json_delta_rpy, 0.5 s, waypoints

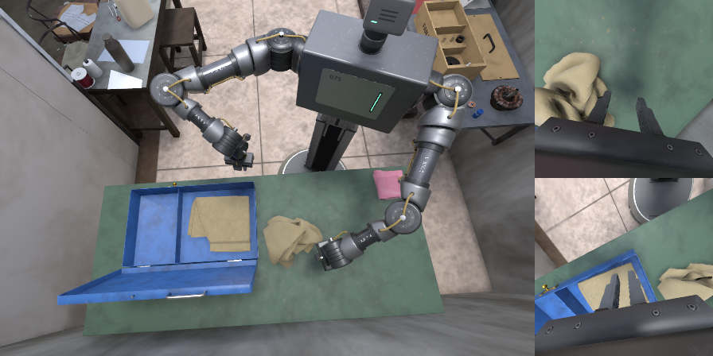R 363 -323 252, 0 0 -100, -21 98 0, 16. L 578 129 113, 0 0 -100, 80 60 0, 44. Base. Camera 717 -35 1333, -30 -15 -94, -36 93 -3

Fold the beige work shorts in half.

{"right": {"position": {"x": -0.1, "y": 0.0, "z": 0.0}}, "left": {"position": {"x": -6.4, "y": -42.3, "z": -29.3}, "rotation": {"roll": 0.2, "pitch": -0.3, "yaw": 36.1}}}
